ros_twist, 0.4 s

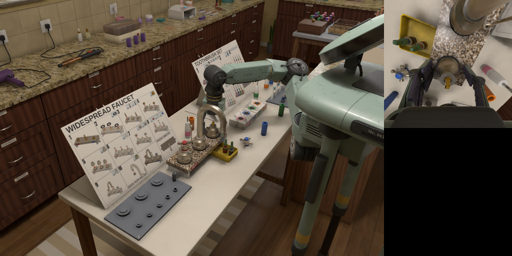R 593 110 930, 0 0 -100, 84 55 0, 69. Base. Camera -210 918 1664, 64 -55 -54, -65 -76 0

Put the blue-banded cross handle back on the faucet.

twist: {linear: {x: 0.000, y: 0.000, z: 0.024}, angular: {x: 0.00, y: 0.00, z: 0.00}}
gripper: {position: 0.068}
cmd_vel: {linear: {x: 0.000, y: 0.000}, angular: {z: 0.000}}
